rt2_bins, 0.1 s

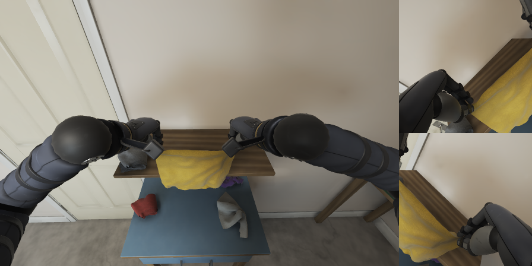R 470 -99 1330, 29 8 -95, 92 25 30, 0, tips 14 37 125, 21 49 125, 4 48 126, -12 47 122, -28 49 109. L 466 122 1330, 29 -7 -95, -92 24 -30, 0, tips 15 -38 125, 21 -51 126, 4 -51 126, -12 -47 122, -28 -49 109. Base. Head 0 38. Camera 137 0 1638, 79 0 -62, 0 -100 0

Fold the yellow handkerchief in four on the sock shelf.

0 129 128 118 126 133 128 255 128 128 128 128 128 128 128 128 128 128 128 128 128 128 128 129 128 118 129 133 128 255 128 128 128 128 128 128 128 128 128 128 128 128 128 128 128 128 128 128 128 128
